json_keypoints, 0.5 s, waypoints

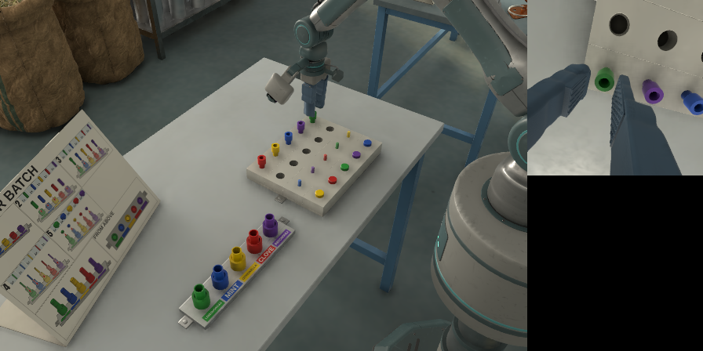R 585 -260 82, 0 0 -100, 25 97 0, 28. Base. Camera 220 849 929, 31 -66 -68, -92 -40 -4
{"arm": {"points": [584.4, -260.6, 202.1, 578.7, -283.3, 82.0, 590.8, -237.1, 82.2]}, "base": [0.0, 0.0, 0.000]}

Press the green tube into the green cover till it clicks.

{"arm": {"points": [583.1, -264.1, 185.1, 577.4, -286.8, 65.0, 589.5, -240.6, 65.2]}, "base": [0.2, 0.1, 0.000]}
